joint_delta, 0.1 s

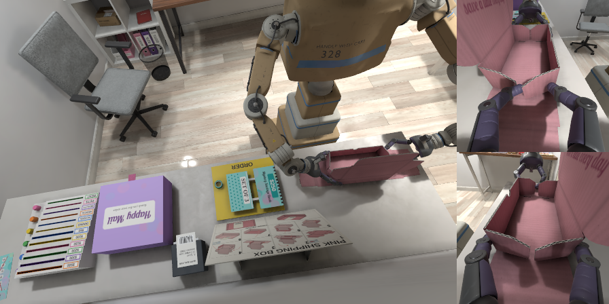R joints 65 29 -85 55 -41 42 121, 475 -100 832, 2 88 -47, 100 -1 2, 126, tips 0 -74 146, 0 73 146. L joints 60 29 -66 47 -64 36 102, 465 136 834, 1 -88 -47, -100 -1 0, 38, tips 0 32 145, 0 -22 144. Torso joints 483. Base. Camera 789 -488 1767, -45 -5 -89, 13 98 -12

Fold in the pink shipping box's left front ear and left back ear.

R503485485484496514495490t500515505i500471507 L490486518513511476516483t500494501i500506502 B500500500
